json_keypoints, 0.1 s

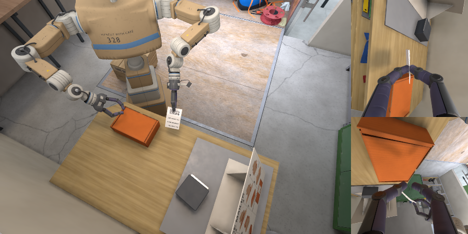R 500 -87 1022, 16 67 -72, -91 38 16, 9, tips 0 -13 146, 0 12 146. L 571 186 1046, 77 -20 -60, 56 -24 79, 0, tips 0 6 145, 0 -6 146. Base. Camera 1003 132 1833, -44 6 -90, 21 98 -4
{"right": {"points": [481.0, -168.3, 1108.6, 512.7, -92.9, 1019.6, 486.6, -81.9, 1024.2], "thumb": [0.0, -13.0, 145.8], "index": [0.0, 12.3, 146.2]}, "left": {"points": [478.3, 210.8, 1118.6, 576.4, 183.8, 1054.1, 565.2, 188.6, 1038.2], "thumb": [0.0, 6.0, 145.1], "index": [0.0, -5.6, 145.6]}, "base": [0.0, 0.0, 0.000]}

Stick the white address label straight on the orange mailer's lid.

{"right": {"points": [484.2, -204.0, 1101.9, 524.0, -125.6, 1018.9, 499.5, -111.4, 1025.6], "thumb": [0.0, -13.2, 145.9], "index": [0.0, 12.6, 146.3]}, "left": {"points": [469.5, 178.7, 1115.2, 567.6, 147.8, 1052.6, 556.9, 152.9, 1036.5], "thumb": [0.0, -5.9, 139.1], "index": [0.0, 10.5, 137.5]}}
